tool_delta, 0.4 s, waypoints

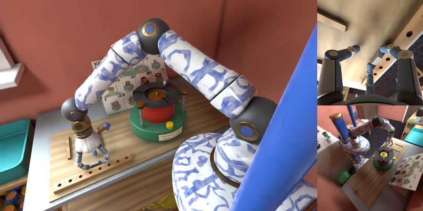R -269 556 417, 0 100 0, 37 0 -93, 54, tips 0 -35 146, 30 17 146, -31 17 146. Base. Camera 1366, -2 58 81, 100 3 0

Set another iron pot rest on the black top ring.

R500502500500500500500t500503501i500500501m499501501 B500500500
